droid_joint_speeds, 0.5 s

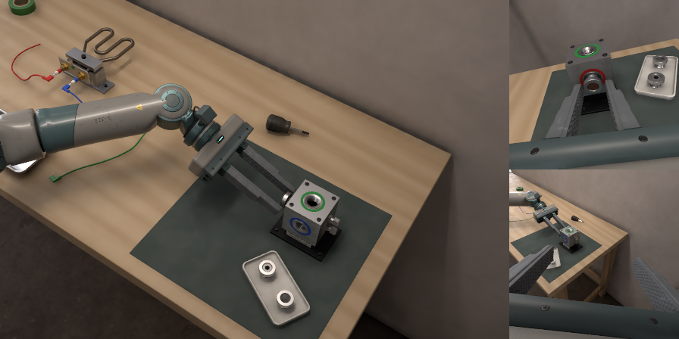R joints -14 58 63 111 -71 88 -25, 440 -562 335, 73 54 -43, 57 -82 -6, 128. L joints 58 10 -63 60 -65 53 -77, 697 -165 62, -4 -93 -37, -99 7 -7, 37. Torso joints 724. Camera 125 -377 906, 56 26 -78, 48 -87 5

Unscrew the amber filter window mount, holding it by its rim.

[0.00, 0.00, -0.01, 0.00, 0.00, 0.00, -0.01, 0.00, -0.44, 0.02, 0.33, 0.37, -0.35, -0.50, -1.48, 0.71, 0.003]
